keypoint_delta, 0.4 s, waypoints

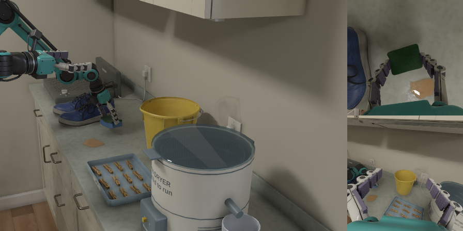R -289 315 1263, 68 12 73, 72 11 -68, 116. L -273 712 1763, 27 93 25, 69 0 -72, 80. Camera 787, 1 36 93, 100 -3 0

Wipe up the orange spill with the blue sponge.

R500500500 L458530436491504503493503492
